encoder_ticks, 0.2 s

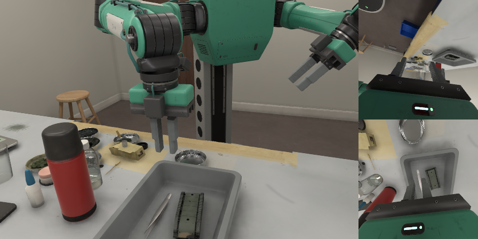R joints 100 52 -109 59 101 -84 44, 701 -543 874, 0 1 -100, 64 77 1, 19. L joints 81 0 -69 55 110 -82 -65, 646 -169 939, -33 -62 -72, 89 -46 0, 64. Torso joints 523. Camera 1147 -675 1122, -87 32 -38, 36 93 -6
3188,2642,807,2716,3202,1096,2553,19,2967,2052,1261,2678,3304,1114,1307,64,523

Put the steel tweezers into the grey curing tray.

done
